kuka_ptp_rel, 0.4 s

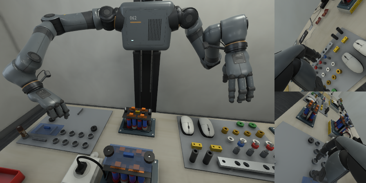R joints 40 82 -55 95 121 -52 -67, 527 -344 830, 0 0 -100, 31 95 0, 16, tips 17 24 123, 26 69 125, 6 44 74, -13 40 67. L joints -3 38 2 139 25 -103 10, 438 346 946, -13 26 -96, -98 11 16, 96, tips 17 13 122, 29 -106 123, 6 -107 125, -18 -107 121. Torso joints 637. Base. Camera 885 38 1190, -85 -10 -52, -11 99 -2

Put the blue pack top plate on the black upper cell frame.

R: PTP_REL {A1 -0.28, A2 -6.08, A3 2.95, A4 -17.84, A5 2.26, A6 -9.83, A7 -12.78}
R: GRIP(16.7)
L: PTP_REL {A1 -0.07, A2 -0.01, A3 0.08, A4 0.02, A5 0.04, A6 0.04, A7 -0.05}
